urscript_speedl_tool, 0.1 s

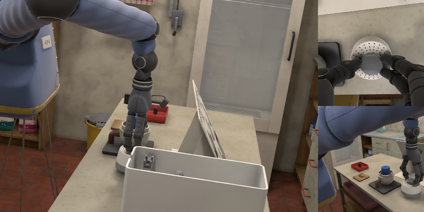R -2 612 1541, 0 100 0, -19 0 -98, 37, tips 0 -31 176, 15 29 178, -15 29 178. Camera 1493, 3 30 95, 99 -11 0

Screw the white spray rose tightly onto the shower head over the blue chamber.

speedl(in_tool([-0.004, -0.027, -0.212, 0.02, 0.01, -0.09]), a=5)
rq_move(218)
set_thumb([0.000, 0.000, 0.000])
set_index([0.000, 0.000, 0.000])
set_middle([0.000, 0.000, 0.000])
